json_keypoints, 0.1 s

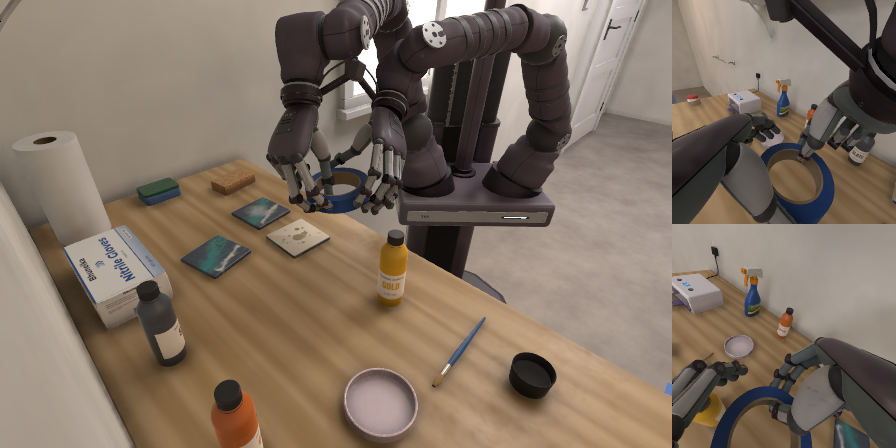R 597 -421 1109, 2 32 -95, 88 -45 -13, 9, tips 15 29 139, 27 51 141, 6 55 141, -9 36 58, -23 35 52. L 553 -392 1113, 25 -59 -77, -94 -34 -5, 114, tips 15 38 129, 21 -123 132, 4 -123 132, -13 -124 127, -30 -125 109. Camera 1143 -385 1427, -83 -2 -56, -3 100 0
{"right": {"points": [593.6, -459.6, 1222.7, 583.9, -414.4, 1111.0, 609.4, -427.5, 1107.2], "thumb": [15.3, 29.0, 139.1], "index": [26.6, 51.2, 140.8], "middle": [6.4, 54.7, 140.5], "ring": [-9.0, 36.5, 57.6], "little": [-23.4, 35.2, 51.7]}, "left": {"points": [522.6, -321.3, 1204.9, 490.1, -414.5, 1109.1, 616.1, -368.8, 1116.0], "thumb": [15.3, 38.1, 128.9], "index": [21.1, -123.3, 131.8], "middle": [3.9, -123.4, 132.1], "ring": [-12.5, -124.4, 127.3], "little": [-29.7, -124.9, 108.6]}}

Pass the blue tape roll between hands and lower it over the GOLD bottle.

{"right": {"points": [593.6, -459.7, 1222.9, 587.5, -416.4, 1110.7, 605.2, -425.5, 1108.1], "thumb": [21.6, 66.1, 122.2], "index": [19.7, 32.5, 130.9], "middle": [5.1, 33.5, 128.1], "ring": [-9.0, 35.7, 58.1], "little": [-22.9, 34.9, 52.2]}, "left": {"points": [525.3, -329.0, 1203.1, 493.1, -422.6, 1107.7, 619.1, -376.8, 1114.7], "thumb": [15.3, 38.2, 128.8], "index": [21.0, -122.9, 131.8], "middle": [3.9, -122.9, 132.0], "ring": [-12.6, -124.7, 126.9], "little": [-29.3, -125.0, 108.9]}}
